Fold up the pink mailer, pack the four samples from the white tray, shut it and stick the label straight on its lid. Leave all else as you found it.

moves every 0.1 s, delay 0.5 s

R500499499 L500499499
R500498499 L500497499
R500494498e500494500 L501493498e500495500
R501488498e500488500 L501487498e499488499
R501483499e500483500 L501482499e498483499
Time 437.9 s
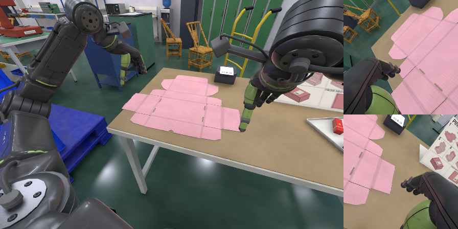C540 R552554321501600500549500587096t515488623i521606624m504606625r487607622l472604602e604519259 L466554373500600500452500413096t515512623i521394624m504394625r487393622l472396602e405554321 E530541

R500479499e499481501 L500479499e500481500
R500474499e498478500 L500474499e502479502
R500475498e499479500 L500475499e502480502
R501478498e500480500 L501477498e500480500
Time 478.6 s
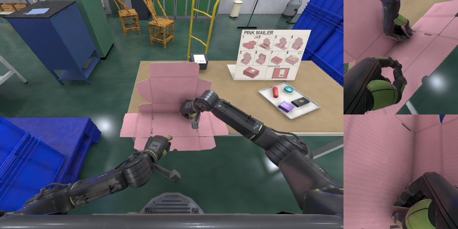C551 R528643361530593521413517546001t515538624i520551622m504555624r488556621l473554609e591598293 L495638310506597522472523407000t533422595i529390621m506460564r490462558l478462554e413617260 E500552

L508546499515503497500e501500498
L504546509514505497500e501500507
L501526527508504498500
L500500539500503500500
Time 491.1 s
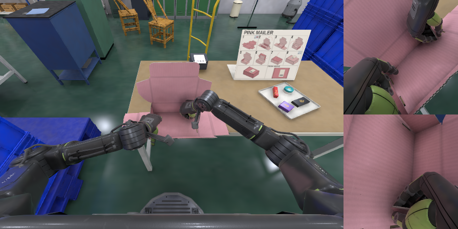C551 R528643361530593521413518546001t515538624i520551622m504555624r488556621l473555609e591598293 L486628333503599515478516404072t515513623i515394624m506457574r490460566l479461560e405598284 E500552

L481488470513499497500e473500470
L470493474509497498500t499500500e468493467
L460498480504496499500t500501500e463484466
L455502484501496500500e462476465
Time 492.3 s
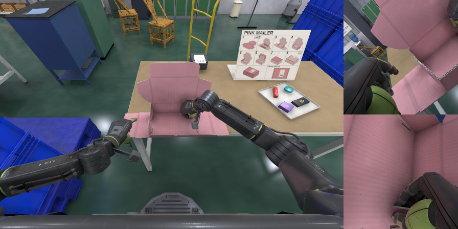C551 R528643361530593522413518546001t515538624i520551622m504555624r488556621l473555609e592598293 L456627326505592538489538408070t515511623i515396624m506457574r490460566l479461560e378583256 E500552

L501500501
hold
hold
hold
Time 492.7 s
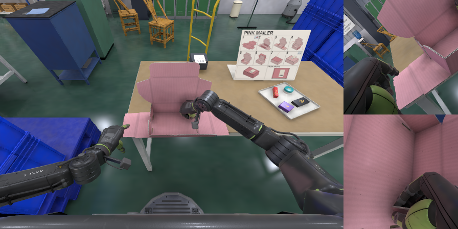C551 R528643361530593521413518546001t515538624i520551622m504555624r488556621l473555609e591598293 L452630323505592538491539408068t515510624i515397625m506457574r490460566l479461560e377581254 E500552

L501499501
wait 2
L501500501
Lt500497501i500502501
L498506497500499499500t500493502i500506502r500500499
L496514492501498498500t500497500i500502500
L495518490501498498500t500495501i500506501
L496518490501498498500t500482502i500519502m500500497r500500498l500499498
L496518491501498498500t500498500i500503500m500499500r499500500l501500500
L497518491501498498500t500490501i500509501m500500499r500500499l500500499
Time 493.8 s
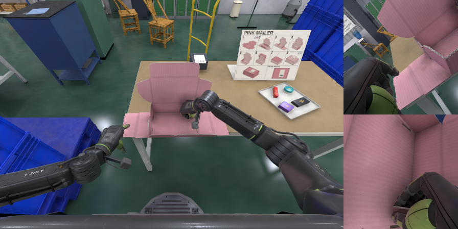C551 R528643361530593521413518546001t515538624i520551622m504555624r488556621l473555609e591598293 L452632323506592538492539408064t515507625i515399625m506457574r490460566l479461560e377581253 E500552

L497516492501498499500t500509498i500492498m500500502r500500501l500500501
L498512494501498499500t500502500i500499500m500500501
L499507497t501485500i501516500m500500498r500500499l500500499
Lt500501500i500499500m500500501r500500501l501500500
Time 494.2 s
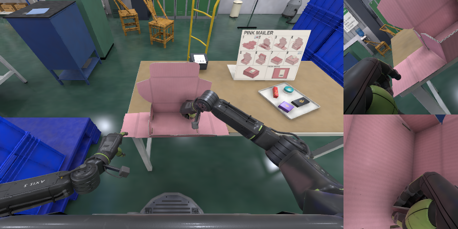C551 R528643361530593521413518546001t515538624i520551622m504555624r488556621l473555609e592598293 L450639319508591540495541409046t515496626i515412627m506457573r490460565l478460559e377582250 E500552

L501500500t500487500i500513499m500500499r500500499l501500499
Lt499508499i499491499m500500501r500500501l500500501
Lt500489499i500511499m500500498r500500499l500500499
Lt500511498i500487499m500500501r500500501l500500501
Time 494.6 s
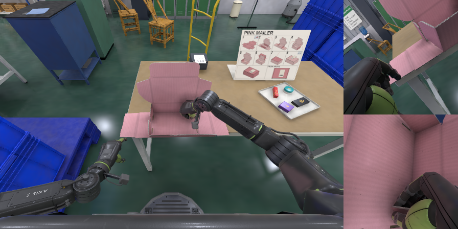C551 R528643361530593522413518546001t515538624i520551622m504555624r488556621l473555609e592598293 L448645316508590542499542409051t515499626i515409627m506456574r490460565l478461559e377584246 E500552

L501504501
L501514502
L502522503i500496499e506511503
L502524503
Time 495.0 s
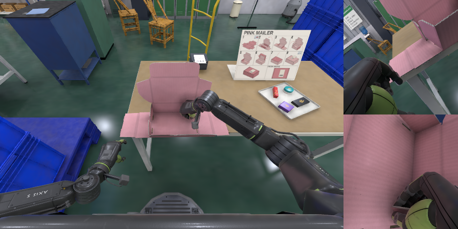C551 R528643361530593522413518546001t515538624i520551622m504555624r488556621l473555609e592598293 L448645315508590542499542409040t515492626i515416627m506456573r490460565l479461559e377584246 E500552

L501520506
L501511513
L501502521
L500499524
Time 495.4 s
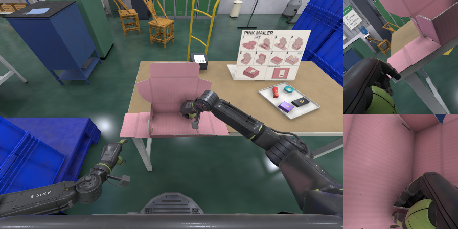C551 R528643361530593522413518546001t515538624i520551622m504555624r488556621l473555609e592598293 L448651316508590542499542409054t515500624i515407626m506456574r490460566l479461560e379587247 E500552

L501494520500500499500
L502480513500500497500
L504469508499499495500
L505463507498498492500i500497500
